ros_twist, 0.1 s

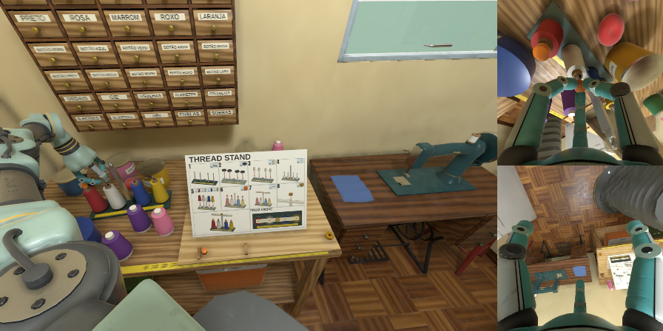R 337 -337 1405, 0 0 -100, 0 100 0, 142, tips 0 -82 147, 71 41 147, -71 41 147. L 241 805 1006, 19 -10 -98, 80 59 9, 12, tips 0 13 145, 11 -7 145, -13 -7 145. Base. Camera 94 50 1537, 63 43 -65, 57 -82 0

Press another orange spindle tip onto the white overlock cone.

right_twist: {linear: {x: 0.000, y: 0.000, z: 0.000}, angular: {x: 0.00, y: 0.00, z: 0.00}}
right_gripper: {position: 0.142}
right_thumb: {thumb_x: 0.000, thumb_y: 0.000, thumb_z: 0.000}
right_index: {index_x: 0.000, index_y: 0.000, index_z: 0.000}
right_middle: {middle_x: 0.000, middle_y: 0.000, middle_z: 0.000}
left_twist: {linear: {x: 0.008, y: 0.005, z: 0.029}, angular: {x: 0.00, y: 0.00, z: 0.00}}
left_gripper: {position: 0.000}
left_thumb: {thumb_x: 0.000, thumb_y: 0.000, thumb_z: 0.000}
left_index: {index_x: 0.010, index_y: -0.004, index_z: 0.008}
left_middle: {middle_x: 0.019, middle_y: -0.009, middle_z: -0.010}
cmd_vel: {linear: {x: 0.000, y: 0.000}, angular: {z: 0.00}}
